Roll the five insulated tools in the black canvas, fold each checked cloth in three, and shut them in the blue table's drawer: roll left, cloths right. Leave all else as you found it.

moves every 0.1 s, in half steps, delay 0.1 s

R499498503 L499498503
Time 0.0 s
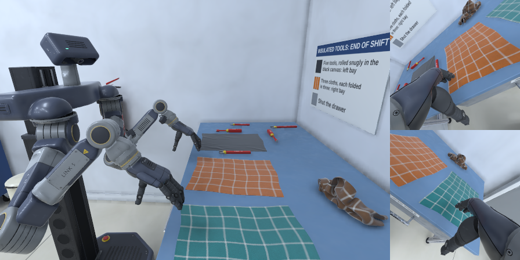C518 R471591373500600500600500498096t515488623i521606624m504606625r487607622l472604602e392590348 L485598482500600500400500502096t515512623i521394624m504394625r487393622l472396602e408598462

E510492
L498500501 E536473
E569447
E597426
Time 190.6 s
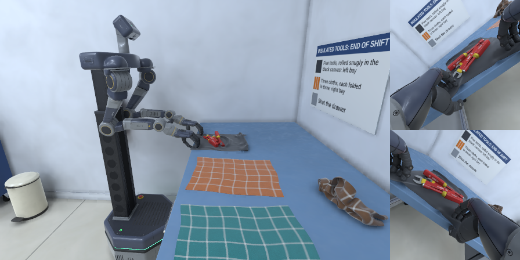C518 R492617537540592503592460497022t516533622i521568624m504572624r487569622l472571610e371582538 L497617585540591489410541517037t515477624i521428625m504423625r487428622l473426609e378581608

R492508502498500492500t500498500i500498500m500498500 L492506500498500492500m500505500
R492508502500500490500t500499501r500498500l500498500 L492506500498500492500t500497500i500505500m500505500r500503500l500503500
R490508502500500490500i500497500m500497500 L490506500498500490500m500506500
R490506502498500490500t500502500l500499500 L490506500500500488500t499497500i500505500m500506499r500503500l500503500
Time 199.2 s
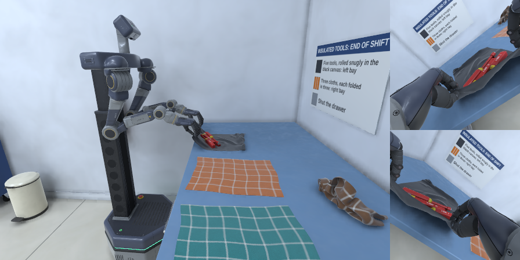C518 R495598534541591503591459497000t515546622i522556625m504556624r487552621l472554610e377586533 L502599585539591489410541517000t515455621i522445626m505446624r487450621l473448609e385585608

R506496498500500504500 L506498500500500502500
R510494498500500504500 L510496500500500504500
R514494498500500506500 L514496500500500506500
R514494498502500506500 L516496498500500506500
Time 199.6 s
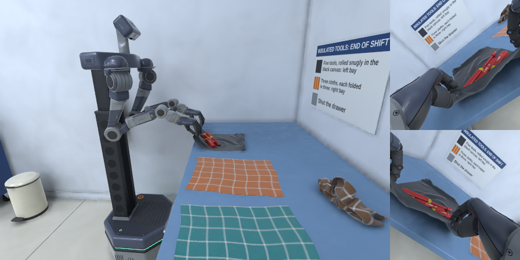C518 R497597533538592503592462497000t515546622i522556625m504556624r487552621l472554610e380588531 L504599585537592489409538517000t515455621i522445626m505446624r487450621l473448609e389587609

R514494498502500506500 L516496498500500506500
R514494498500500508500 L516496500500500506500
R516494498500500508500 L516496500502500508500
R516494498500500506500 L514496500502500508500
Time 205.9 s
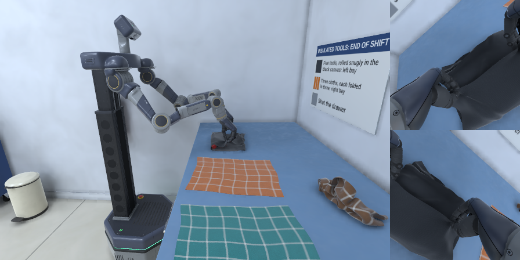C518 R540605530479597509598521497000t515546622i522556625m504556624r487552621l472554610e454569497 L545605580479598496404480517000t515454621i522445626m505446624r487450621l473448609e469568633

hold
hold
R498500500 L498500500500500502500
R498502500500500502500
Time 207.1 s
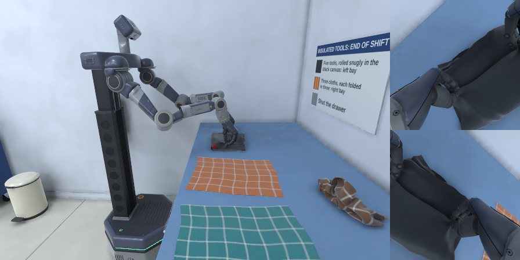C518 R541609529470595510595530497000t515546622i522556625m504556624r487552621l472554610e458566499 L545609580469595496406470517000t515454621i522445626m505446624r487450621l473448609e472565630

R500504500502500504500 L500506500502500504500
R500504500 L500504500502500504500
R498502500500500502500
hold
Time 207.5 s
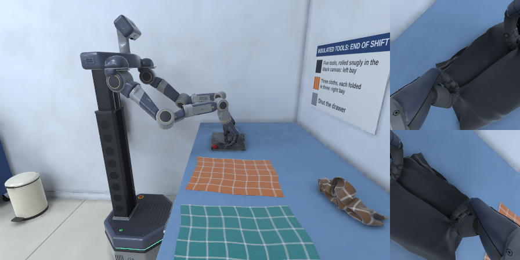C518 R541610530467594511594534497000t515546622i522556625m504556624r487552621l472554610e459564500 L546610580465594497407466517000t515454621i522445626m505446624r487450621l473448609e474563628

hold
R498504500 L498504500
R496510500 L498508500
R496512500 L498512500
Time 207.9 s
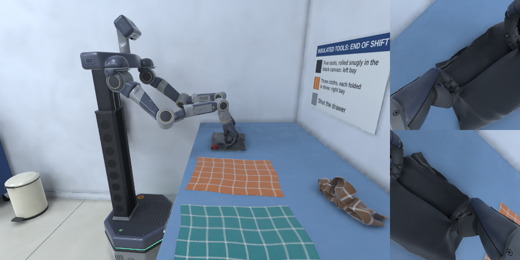C518 R541611530466593511594534497000t515546622i522556625m504556624r487552621l472554610e459564500 L546611580465594497408466517000t515454621i522445626m505446624r487450621l473448609e474563628

R496512498 L498512500
hold
R496502500
hold
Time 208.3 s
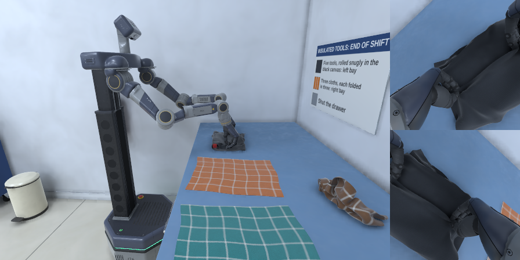C518 R541613529466593511594534497000t515547622i522556625m504556624r487552621l472554610e459565500 L546613580465594497408466517000t515454621i522445626m505445624r487450621l473448609e473564628

hold
L498500502
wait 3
R500500500t502510496 L500498500t502490496i498511496
R502498500t501504499i499493498m500499500r500502500l500502500 Lt502496499i499507497m500501499r500497500l499497500
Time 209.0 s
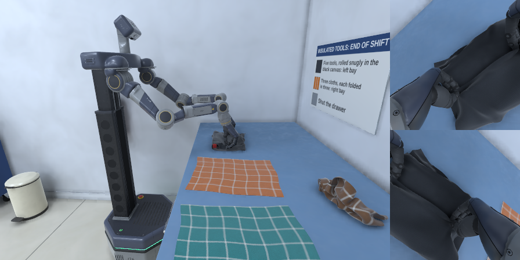C518 R541613529466593511594534497000t515547622i522556625m504556624r487552621l472554610e459565500 L546613580465594497408466517000t515454621i522445626m505445624r487450621l473448609e473564628

R502498500t500492502i499501500m500503501r500507500l499507500 L502498500t501507502i499499499m499496501r500492500l499493500
R504498498t500487503i499504500m500505501r500508500l500508500 L504498500t501512503i499495500m499494501l500490500
R504498498t500485502i500507500m500507501r500509500l499508500 L504498498t501515503i499492500m500493501r500490500
R504496500t500486501l501506500 L504496498t500511501i500493500m500495500r500492500l500493500
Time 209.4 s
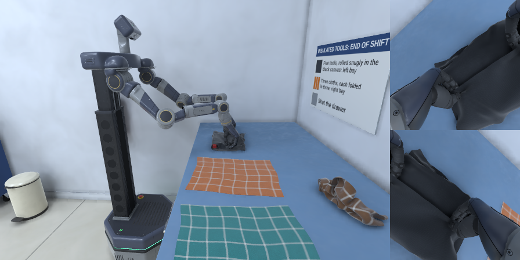C518 R542613529466593511594534497003t515540623i521557625m504558625r487558621l472560610e460564501 L547613580465594497408466517003t515460623i521443625m504442625r487444621l472441609e474563627

R504494500t500488500i500505500m500506500r500505500l501505500 L504494500i500495500m500495500r500493500l500494500
R504494500500502498500t500488500i500505500m500507500r500504500l501505500 L504494500498500498500t500504500i500496500m500495500r500495500l500494500
R504490500500502496500t500491500i500506500m500507500r500506500l500506500 L504490500498498496500t500505500i500495500m500495500r500494500l500494500
R502482500502500492500t500497500m500504500e500498490 L504482502496498494500i500496500m500496500
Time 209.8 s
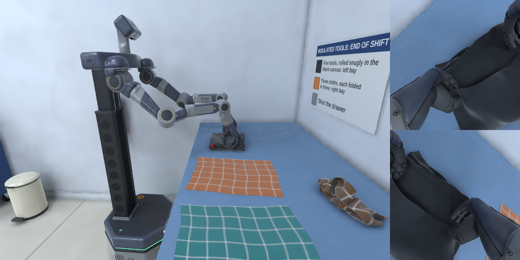C518 R543612529467594511594534497026t515525624i521565625m504566625r487565621l472567610e461563501 L548612579465594497407466517021t515471624i521435625m504435625r487435621l473433609e475562627

R502474498504500490500t500499500i500505500m500504500r500506500l500506500 L502474502494498492500t500505500i500495500m500495500r500495500l500495500
R500472498504502492500i500504500 L500472500494500492500t500504500i500496500m500496500r500496500l500496500
R498472500504502492500t500497500i500506500m500505500r500506500l500506500 L498472498494500492500t500506500i500495500m500495500r500495500l500495500
R496474502506502490500i500504500 L496474498494498492500t500505500i500496500m500496500r500496500l500496500
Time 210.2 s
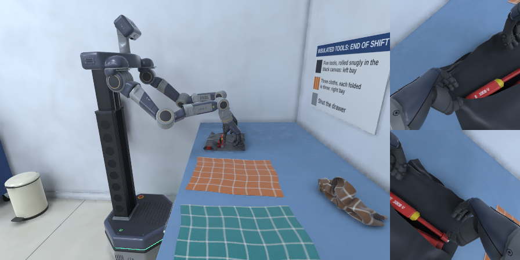C518 R544608529472595513596528497036t515521624i521571625m504571625r487572621l472574610e459564499 L550608579470595493406472517033t515477624i521429625m504429625r487428621l473426609e474563629

R494478504506502490500t500495500i500505500m500506500r500505500l500505500 L492478498494498492500t500506500i500495500m500495500r500495500l500495500
R490478504504502492500 L490480494494498492500i500496500m500496500r500496500l500496500
R490478506506500492500t500495500i500505500m500506500r500505500l500505500 L490478494494498494500t500505500i500495500m500495500r500495500l500495500e494504512
R490480508506500492500i500504500 L488480494492500494500t500504500i500496500m500496500r500496500l500496500
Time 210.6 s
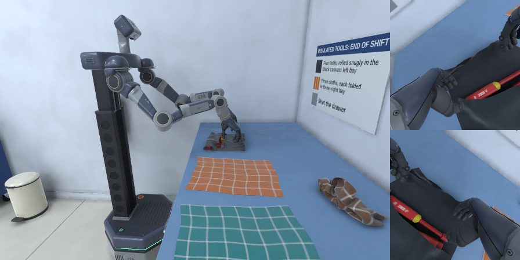C518 R544603530479596517598522496046t515516624i521577625m504578625r487578621l472580610e456566497 L549603578477596488404479517045t515483624i521423625m504423625r487422621l473420609e471566631

R488482508506502492500t500495500i500506500m500505500r500506500l500505499 L486482492492500492500t500505500i500495500m500495500r500495500l500495500
R488484508506502492500t500496500l500504499 L486484492492498492500t500505500i500495500m500496500r500496500l500496500
R488486508504500492500t500494500i500505500m500505500r500505500l500505500 L486486494494498492500t500505500i500495500m500495500r500495500l500496500
R486488508504500490500i500504500r500504500l501502501 L486488496494500492500t500505500i500496500m500495500r500495500l500499500
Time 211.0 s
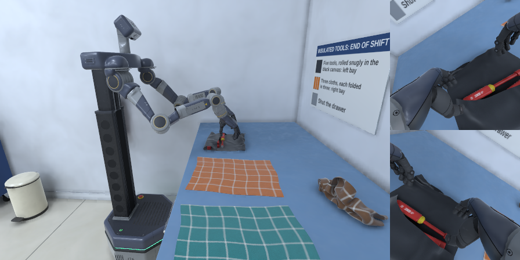C518 R542599532486597522599515496058t514511624i521584625m504584625r487584621l472586609e453570496 L547599576482597482403485517057t515489624i521417625m504417625r487417621l473414609e468569633

R486490508504502490500t501495500i500505500m500505500r500505500l501501500 L484490496494500492500t500505500i500495500m500495500r500495500l500497499
R484490506504502490500t501496500i500504500m500504500r500504500l500503499 L484490496494498492500t500505500i500495500m500496500r500496500l500495499
R484490506504500490500t500495500i500505500m500505500r500505500l500506498 L482490496494498492500t500505500i500495500m500495500r500495500l500494498
R482492506506500490500t500495500m500504500r500504500l500505498 L482492496494500492500t500505500i500496500m500495500r500496500l500496498
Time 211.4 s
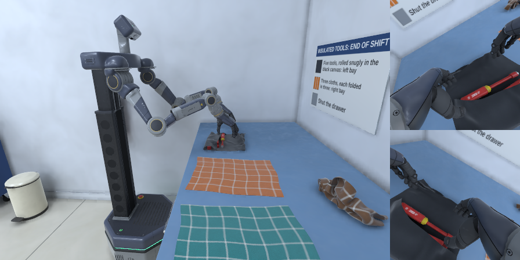C518 R540597533493597524600508496069t515505624i521589625m504589625r487590621l473590609e448573496 L544597575488597477402492517069t515495624i521411626m504411625r487411621l472409609e464572635

R480492506506502490500t500495500i500504500m500505500r500505500l500505498 L480494494494500490500t500505500i500495500m500495500r500495500l500495498
R480492506504502490500t500495500i500504500m500504500r500504500 L478494496494498490500t500505500i500496500m500496500r500496500
R480494506504500490500t500495500i500505500m500505500r500505500l499505498 L478494498494498492500t500505500i500495500m500495500r500495500l499494497
R480496506504500492500 L480494498494500494500
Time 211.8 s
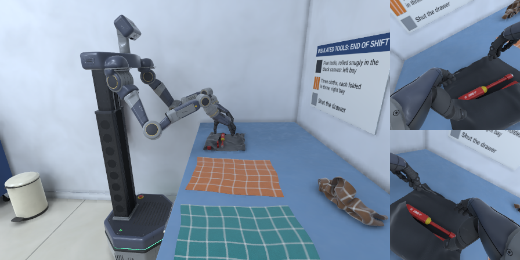C518 R536595535501596528600500495081t515499624i521595626m504595625r487596621l472596607e442578496 L540595574495596473401500516082t515502624i521405626m504405625r487405621l473404607e458577636

R484498504502500494500t500497500i500503500m500503500r500503500l500503499 L484496496496500494500t501502500i500498500m500497500r500497500l499497499
R490498502502500496500 L488498498496500496500i500499500
R492498502502500498500 L492500500498500498500t500501500
L496500500l500498499
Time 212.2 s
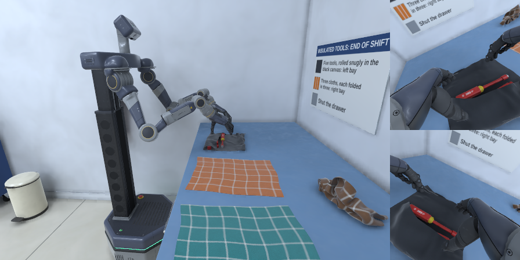C518 R533595536506595530600495495090t515494624i521599625m504599625r487600621l472598605e437581497 L537594574500595469401505516089t515505624i521401626m504401625r487401621l472402606e454580636

hold
hold
hold
hold
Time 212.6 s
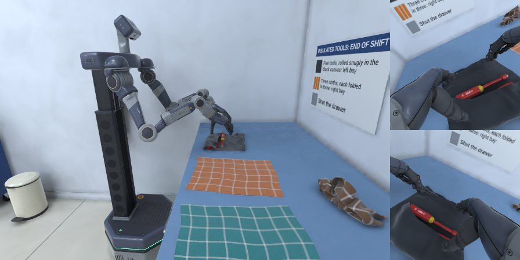C518 R533594536506595530600495495091t515494624i522600626m504599625r487600621l472598606e437581497 L537595574500595469401505516090t515506624i521401626m504401625r487400621l473401605e453580636

hold
hold
hold
hold
hold
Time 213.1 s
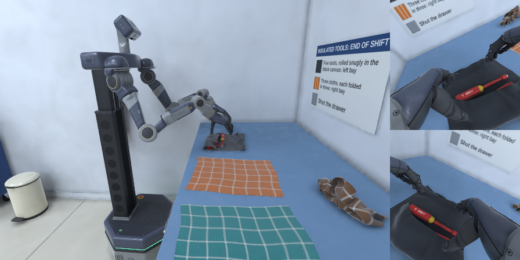C518 R533594536506595530600495495091t515494624i522600626m504599625r487600621l472598606e437581497 L537595574500595469401505516090t515506624i521401626m504401625r487400621l473401605e453580636

R490500504500500498500m500501500 L490498498500500496500
R480502506500500494500t500499500i499501500m500502500r500502500l500503499 L482500498500500494500t500501500i500498500m500498500r500498500l500498499
R468504510498500492500 L472504496500500492500
R460506512498500490500t500497500i500503500m500503500r500503500l500503498 L464506494500500490500t500503500i500497500m500497500r500497500l499497498
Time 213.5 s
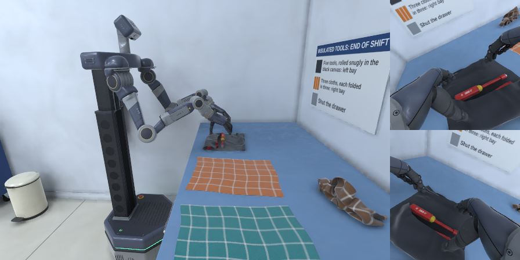C518 R531595537508595530600493495092t515494624i521600625m504600625r487600621l472599605e434583498 L536595573502595469402507516092t515506624i521400626m504400625r487400622l473401605e451582636

R454510515498500488500 L458510494500500488500
R452514517498500486500t500497499i500503499m500503500r500503500l500502499 L456514495500500486500t500503499i500498499m500497500r501497500l499497498
R458514516498500484500l500502499 L462516494498500484500
R464516512498500484500t500497499i500502499m500503500r500503500l500502499 L468518494498500484500t500503499i500496499m501497500r500497500l499495497
